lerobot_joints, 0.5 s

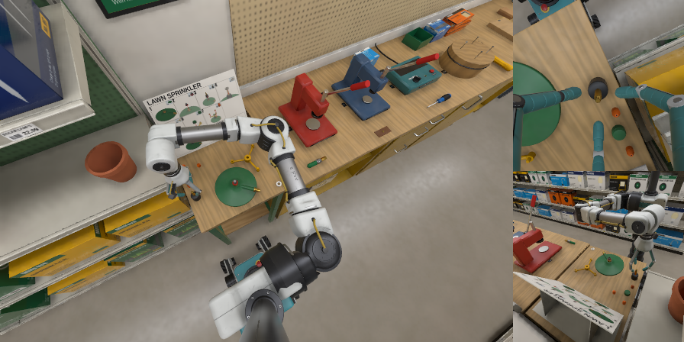R joints 100 16 -83 90 -84 99 -138, 478 72 100, 0 0 -100, 84 55 0, 53, tips 0 -33 199, 29 16 199, -28 16 199. Torso joints 306. Camera 93 -33 909, 37 -20 -91, -48 -88 0
{"j1.pos": 99.9, "j2.pos": 15.6, "j3.pos": -82.9, "j4.pos": 90.0, "j5.pos": -84.4, "j6.pos": 98.6, "j7.pos": -138.1, "grip.pos": 30, "thumb_x.pos": 0.0, "thumb_y.pos": -33.4, "thumb_z.pos": 199.4, "index_x.pos": 28.5, "index_y.pos": 16.4, "index_z.pos": 199.3, "middle_x.pos": -28.5, "middle_y.pos": 16.4, "middle_z.pos": 199.3, "t1.pos": 305.8}

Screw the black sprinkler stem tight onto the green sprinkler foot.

{"j1.pos": 94.5, "j2.pos": 16.3, "j3.pos": -86.3, "j4.pos": 92.0, "j5.pos": -89.5, "j6.pos": 93.7, "j7.pos": -137.5, "grip.pos": 30, "thumb_x.pos": 0.0, "thumb_y.pos": -33.4, "thumb_z.pos": 199.4, "index_x.pos": 28.7, "index_y.pos": 16.4, "index_z.pos": 199.3, "middle_x.pos": -28.6, "middle_y.pos": 16.6, "middle_z.pos": 199.2, "t1.pos": 305.7}
